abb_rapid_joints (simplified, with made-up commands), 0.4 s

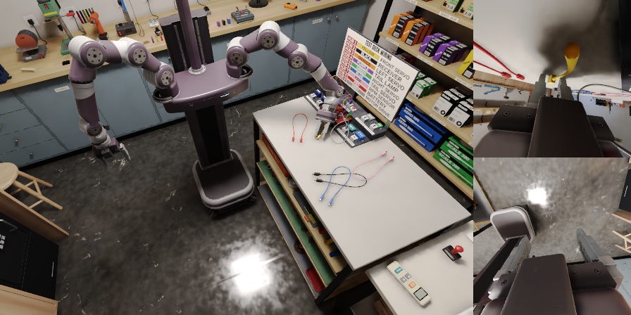R joints 60 30 22 106 0 22 -60, 238 -499 120, 0 0 -100, 0 -100 0, 94. L joints 59 61 53 26 -131 -68 -138, 409 470 19, 49 -55 -67, 74 67 -1, 27. Torso joints 772. Base. Camera 1115 -182 978, -61 17 -78, 36 93 -8
T_ROB_R: MoveAbsJ [60.2,29.9,22.3,106.3,0.0,21.7,-60.2], v10, fine, tool0;
T_ROB_R: g_MoveTo 94.0;
T_ROB_L: MoveAbsJ [59.4,61.3,52.7,26.1,-130.8,-68.2,-137.9], v10, fine, tool0;
T_ROB_L: g_MoveTo 26.8;
Set_torso [772.1];
Set_base [0.0,0.0,0.0];

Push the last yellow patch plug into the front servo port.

T_ROB_L: MoveAbsJ [59.5,61.4,52.5,26.1,-131.0,-68.3,-137.7], v10, fine, tool0;
T_ROB_L: g_MoveTo 0.0;
Set_base [0.1,0.1,0.0];
